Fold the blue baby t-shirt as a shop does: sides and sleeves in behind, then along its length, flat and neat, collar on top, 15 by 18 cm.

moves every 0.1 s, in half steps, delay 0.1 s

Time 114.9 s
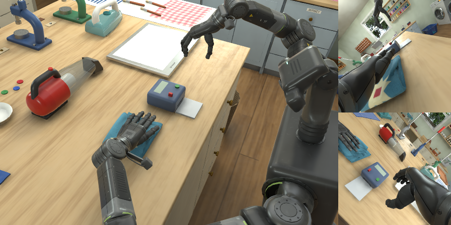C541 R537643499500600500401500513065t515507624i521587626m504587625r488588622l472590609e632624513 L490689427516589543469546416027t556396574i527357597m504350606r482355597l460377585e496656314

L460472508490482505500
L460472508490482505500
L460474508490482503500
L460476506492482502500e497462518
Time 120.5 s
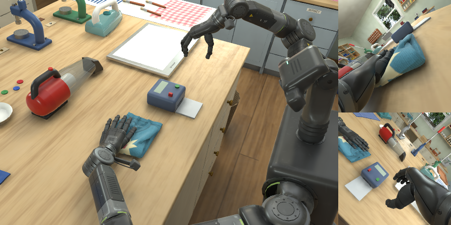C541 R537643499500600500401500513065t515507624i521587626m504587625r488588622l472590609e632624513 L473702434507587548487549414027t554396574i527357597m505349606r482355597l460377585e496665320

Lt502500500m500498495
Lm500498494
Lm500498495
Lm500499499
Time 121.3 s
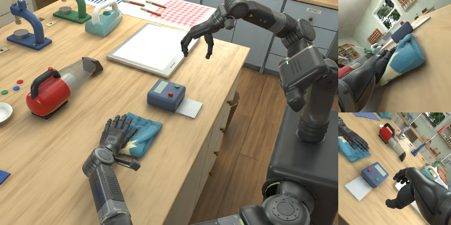C541 R537643499500600500401500513065t515507624i521587626m504587625r488588622l472590609e632624513 L473702434507587548487548414029t557397574i527357597m505348603r482355597l460377585e496665320

L502470498498498500500
L502462498496498500500
L502456500496498500500e494462500
L502456498496496500500
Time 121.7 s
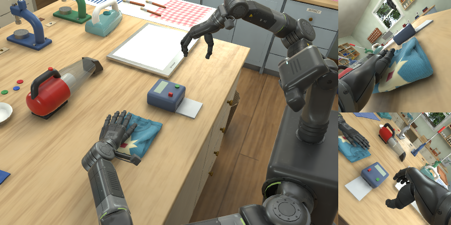C541 R537643499500600500401500513065t515507624i521587626m504587625r488588622l472590609e632624513 L473696434506588546487547413029t556397575i527357597m505347602r482355597l460377585e495661320

L502454494494494500500
L499454488494492500500
L499452482492488500500
L497450476490482501500
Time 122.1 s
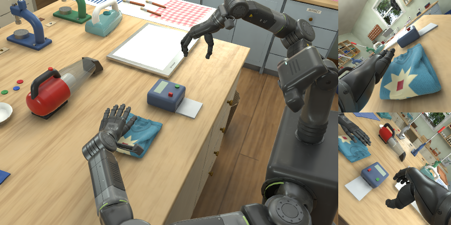C541 R537643499500600500401500513065t515507624i521587626m504587625r488588622l472590609e631624513 L473687432504590543492543410029t556397574i527357597m505347602r482355597l460377585e495652319

L498446470490478501500e511426477
L498446466488476501500e517418475
L496444462488474499500e521422475
L496446460486474499500e523426477
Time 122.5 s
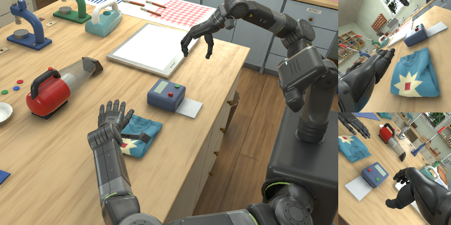C541 R537643499500600500401500513065t515507624i521587626m504587625r488588622l472590609e631624513 L472677426498593536506536407029t556397574i527357597m505347602r482355597l460377585e497638314

L495448456486472499500e527430478
L496448458486472499500e529434480
L496452458488474497500e527444484
L496452458488476497500e527450484
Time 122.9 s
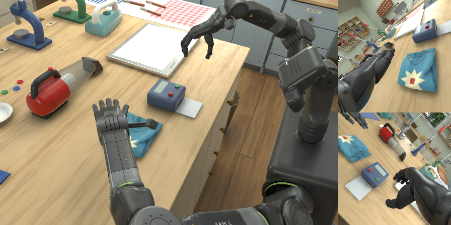C541 R537643499500600500401500513065t515507624i521587626m504587625r488588622l472590609e631624514 L471668419493596527523528407029t556397574i527357597m505347602r482355597l460377585e502624309

L497456456488476495500e527456484
L499456452488474495500
L499456446488472495500
L501454442488472495500
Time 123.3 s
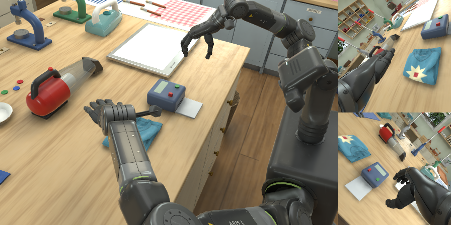C541 R537643499500600500401500513065t515507624i521587626m504587625r488588622l472590609e631624514 L470658408493598516542518411029t556397574i527357597m505347602r482355597l460377585e508614305

L502456438488472493500e521486477
L500456438488470493500e519492475
L500460440490472493500e515496479
L501462446492476492500e511500481
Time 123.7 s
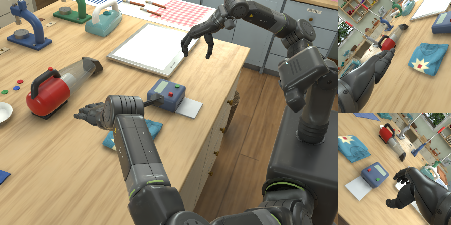C541 R537643499500600500401500513065t515507624i521587626m504587625r488588622l472590609e631624513 L470651397495600508559509420029t556397574i527357597m505347602r482355597l460377585e513611299

L501470450492478492500e509500485
L502474458492482494500
L502482470494488496500
L503486482498492498500e502502496
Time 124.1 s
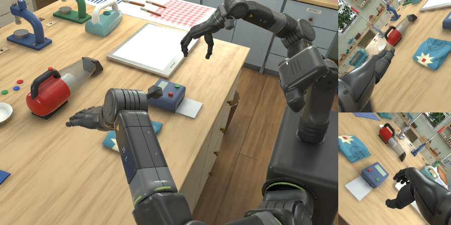C541 R537643499500600500401500513065t515507624i521587626m504587625r488588622l472590609e631624513 L470644386499600501572501431029t556397574i527357597m505347602r482355597l460377585e516610296

Le498506498
L502498496
L500498498498500500500
hold
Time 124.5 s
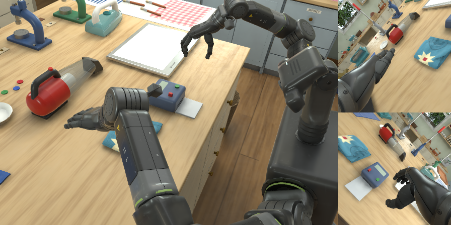C541 R537643499500600500401500513065t515507624i521587626m504587625r488588622l472590609e631624514 L470643384500600501574501432029t556397574i527357597m505347602r482355597l460377585e516611295

hold
hold
hold
hold
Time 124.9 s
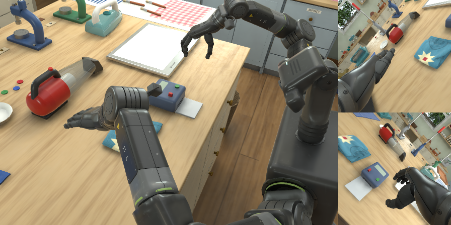C541 R537643499500600500401500513065t515507624i521587626m504587625r488588622l472590609e631624513 L470643384500600500574500432029t556397574i527357597m505347602r482355597l460377585e516611295

hold
hold
hold
hold
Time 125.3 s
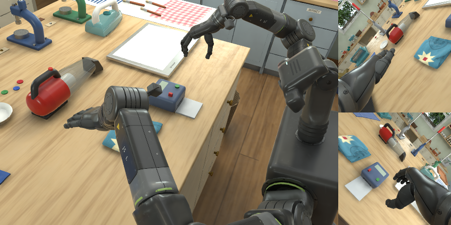C541 R537643499500600500401500513065t515507624i521587626m504587625r488588622l472590609e631624513 L470643384500600500574500432029t556397574i527357597m505347602r482355597l460377585e516611295

done
